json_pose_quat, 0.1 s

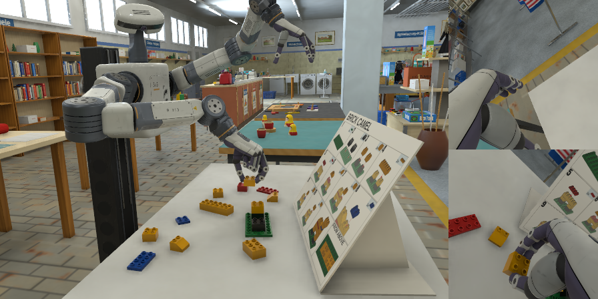R 530 -314 81, 0 0 -100, 100 8 0, 25, tips 15 27 124, 23 67 125, 6 67 125, -10 41 57, -22 41 52. L 629 -11 408, 0 0 -100, -100 0 0, 96, tips 15 12 123, 21 -106 124, 4 -106 125, -13 -107 122, -28 -104 102. Base. Camera 715 -1287 383, -25 94 -22, 97 25 -4
{"right": {"position": [0.530, -0.314, 0.081], "rotation": [0.000, 0.678, 0.735, 0.001], "gripper": 0.025, "thumb": [0.015, 0.027, 0.124], "index": [0.023, 0.067, 0.125], "middle": [0.006, 0.067, 0.125], "ring": [-0.010, 0.041, 0.057], "little": [-0.022, 0.041, 0.052]}, "left": {"position": [0.629, -0.011, 0.408], "rotation": [0.000, 0.707, -0.707, 0.000], "gripper": 0.096, "thumb": [0.015, 0.012, 0.123], "index": [0.021, -0.106, 0.124], "middle": [0.004, -0.106, 0.125], "ring": [-0.013, -0.107, 0.122], "little": [-0.028, -0.104, 0.102]}, "base": [0.000, 0.000, 0.000]}

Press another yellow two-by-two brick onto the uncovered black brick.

{"right": {"position": [0.547, -0.369, 0.087], "rotation": [0.000, 0.665, 0.747, 0.001], "gripper": 0.010, "thumb": [0.019, 0.061, 0.110], "index": [0.021, 0.048, 0.119], "middle": [0.006, 0.051, 0.118], "ring": [-0.010, 0.042, 0.056], "little": [-0.022, 0.041, 0.051]}}
